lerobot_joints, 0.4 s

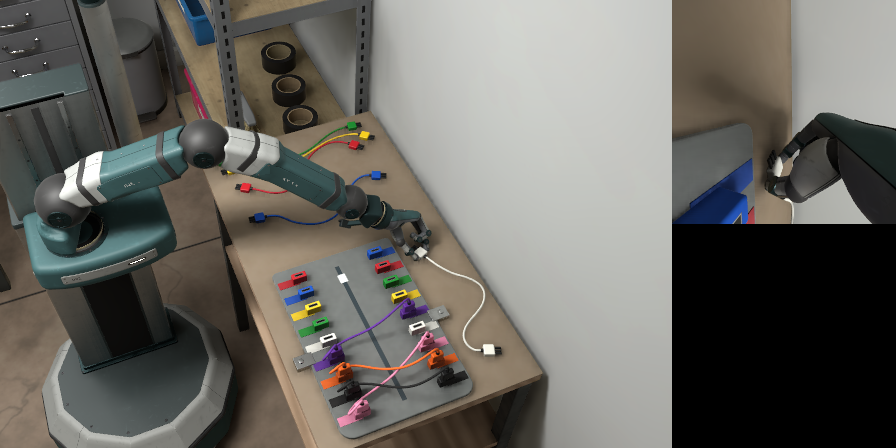R joints -73 60 71 -3 -54, 310 731 13, 59 25 -76, -39 92 1, 12, tips 14 27 125, 15 64 126, 6 44 74. Torso joints 563. Base. Camera 1272 120 1434, -60 25 -76, 38 92 0
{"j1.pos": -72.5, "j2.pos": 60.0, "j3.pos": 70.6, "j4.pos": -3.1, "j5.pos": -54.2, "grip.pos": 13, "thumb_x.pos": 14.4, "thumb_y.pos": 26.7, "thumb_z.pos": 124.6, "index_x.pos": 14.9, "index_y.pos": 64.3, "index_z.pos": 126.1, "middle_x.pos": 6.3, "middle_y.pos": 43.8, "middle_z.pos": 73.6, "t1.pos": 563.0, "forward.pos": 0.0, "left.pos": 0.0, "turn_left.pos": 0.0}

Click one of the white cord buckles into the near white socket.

{"j1.pos": -73.5, "j2.pos": 61.9, "j3.pos": 64.1, "j4.pos": 6.5, "j5.pos": -45.3, "grip.pos": 0, "thumb_x.pos": 15.0, "thumb_y.pos": 29.4, "thumb_z.pos": 124.5, "index_x.pos": 15.5, "index_y.pos": 60.4, "index_z.pos": 125.0, "middle_x.pos": 6.3, "middle_y.pos": 43.7, "middle_z.pos": 71.3, "t1.pos": 562.8, "forward.pos": 0.0, "left.pos": 0.0, "turn_left.pos": 0.0}
